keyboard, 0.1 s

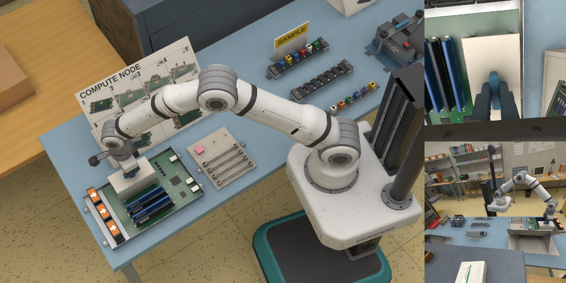R -357 1462 826, 0 100 0, -55 0 84, 11. Base. Camera 1558, -5 84 54, 100 6 0

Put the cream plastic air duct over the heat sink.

> f1 z13
